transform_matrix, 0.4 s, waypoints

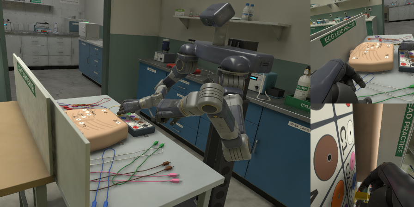R 445 -250 53, 40 -70 -59, 91 38 17, 6, tips 10 33 122, 15 64 125, 7 43 65, -10 43 58, -22 41 52. L 413 323 258, -18 -50 -85, -75 63 -21, 11, tips 15 -28 124, 15 -65 125, 6 -44 74, -10 -40 66, -21 -39 60. Base. Camera 753 1041 590, -35 -88 -33, -94 34 10
right matrix: -0.108 0.908 0.405 0.445 0.607 0.382 -0.697 -0.250 -0.788 0.170 -0.592 0.053; gripper: 0.006; thumb: 0.010 0.033 0.122; index: 0.015 0.064 0.125; middle: 0.007 0.043 0.065; ring: -0.010 0.043 0.058; little: -0.022 0.041 0.052
left matrix: -0.634 -0.751 -0.183 0.413 -0.598 0.627 -0.499 0.323 0.490 -0.207 -0.847 0.258; gripper: 0.011; thumb: 0.015 -0.028 0.124; index: 0.015 -0.065 0.125; middle: 0.006 -0.044 0.074; ring: -0.010 -0.040 0.066; little: -0.021 -0.039 0.060
base: 0.000 0.000 0.000

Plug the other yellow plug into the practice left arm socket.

right matrix: -0.120 0.908 0.401 0.442 0.619 0.384 -0.685 -0.244 -0.776 0.166 -0.608 0.065; gripper: 0.010; thumb: 0.015 0.029 0.124; middle: 0.006 0.043 0.074; ring: -0.010 0.042 0.064; little: -0.021 0.039 0.057
left matrix: -0.634 -0.751 -0.183 0.414 -0.598 0.627 -0.499 0.323 0.490 -0.207 -0.847 0.258; middle: 0.006 -0.043 0.074; ring: -0.010 -0.041 0.066
